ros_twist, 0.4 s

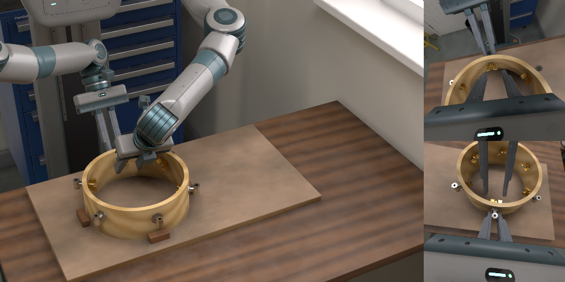R 478 -17 79, 56 4 -83, 6 -100 0, 15. L 556 -4 89, -57 -12 -81, -6 99 -11, 45. Camera 1919 -360 1152, -75 32 -58, 39 92 1

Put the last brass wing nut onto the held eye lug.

right_twist: {linear: {x: 0.000, y: 0.000, z: 0.000}, angular: {x: 0.00, y: 0.00, z: 0.00}}
right_gripper: {position: 0.000}
left_twist: {linear: {x: -0.022, y: 0.011, z: 0.014}, angular: {x: 0.14, y: 0.00, z: -0.02}}
left_gripper: {position: 0.000}
